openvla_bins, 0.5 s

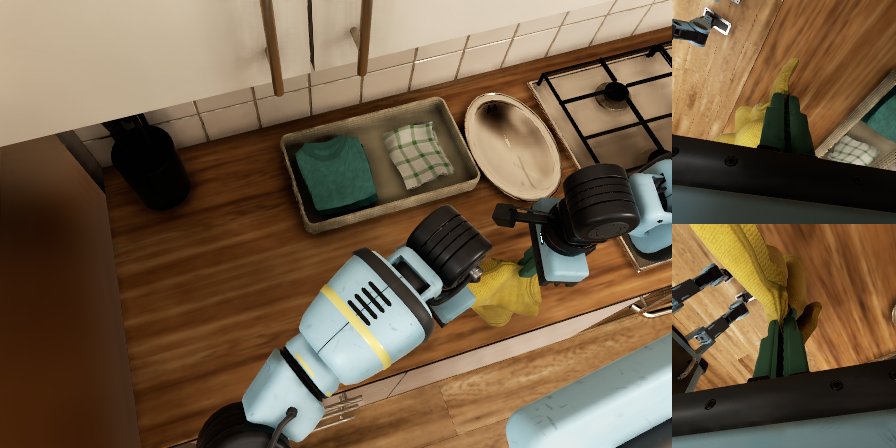R 289 66 787, -7 43 90, 1 -90 44, 3. L 125 113 764, 0 43 91, -56 -75 35, 2. Base. Camera 1944, 1 -42 -91

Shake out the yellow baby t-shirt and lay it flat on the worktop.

132 117 97 123 74 116 0 128 118 96 128 143 159 0 128 128 128
